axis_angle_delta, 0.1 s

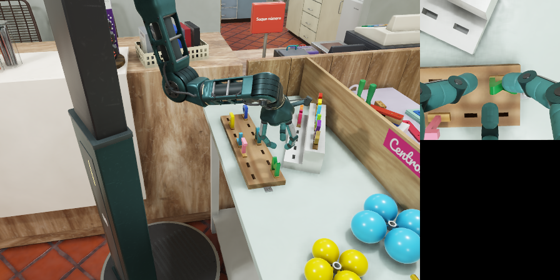R 322 -307 129, 22 -10 -97, -83 -54 -13, 29, tips 0 -23 152, 20 11 152, -20 11 152. Base. Camera -312 -825 677, 48 67 -56, 81 -58 -1

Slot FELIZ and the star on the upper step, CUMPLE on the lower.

position: -1.5 -0.9 -3.8; rotation: -0.41 0.08 0.91 2.2; gripper: 2.9; thumb: 0.0 0.0 0.0; index: 0.0 0.0 0.0; middle: 0.1 0.0 0.0
base: 0.0 0.0 0.0
